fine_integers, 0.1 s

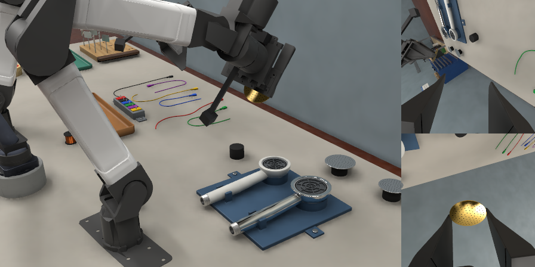R 404 -278 175, 81 36 -47, -26 93 26, 59. L 406 -23 184, 12 -83 -55, 48 53 -70, 75. Camera -243 -909 504, 56 71 -43, 77 -64 -5
40449,-27806,17519,-1193,20848,4414,5900,40611,-2301,18369,5428,24378,-12598,7500

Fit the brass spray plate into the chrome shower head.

39640,-30921,16731,254,22524,3561,5741,38958,-360,17826,6373,24234,-9955,7500
